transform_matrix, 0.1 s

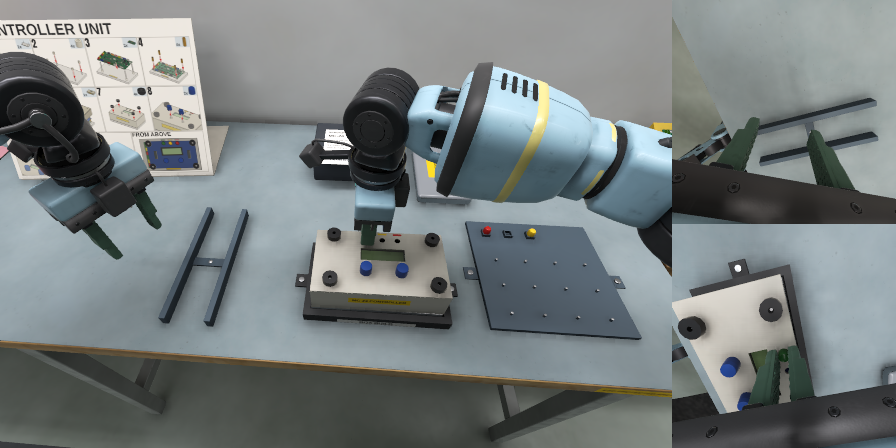R 517 -22 892, 1 0 -100, 100 0 1, 11. L 469 319 917, -1 0 -100, 88 -48 -1, 55. Base. Head 4 50. Camera 194 5 1292, 64 5 -76, 7 -100 0
right matrix: -0.004 1.000 0.008 0.517 1.000 0.004 0.003 -0.022 0.003 0.008 -1.000 0.892; gripper: 0.011
left matrix: 0.484 0.875 -0.010 0.469 0.875 -0.484 0.004 0.319 -0.002 -0.011 -1.000 0.917; gripper: 0.055
base: 0.000 0.000 0.000
head: 0.071 0.871

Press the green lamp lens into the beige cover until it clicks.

right matrix: -0.005 1.000 0.003 0.517 1.000 0.005 0.000 -0.022 0.000 0.003 -1.000 0.876; gripper: 0.000
left matrix: 0.486 0.874 -0.010 0.470 0.874 -0.486 0.004 0.319 -0.002 -0.011 -1.000 0.917
